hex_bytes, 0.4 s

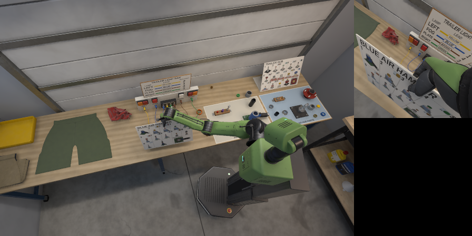R -99 1272 602, -2 94 -35, -32 32 89, 0, tips 16 38 124, 21 51 125, 2 48 122, -12 46 121. Base. Camera 1600, 0 89 46, 100 0 0

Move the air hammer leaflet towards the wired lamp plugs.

80E7FA80B800800800FFF80080080080080080080080080080080080062180E743
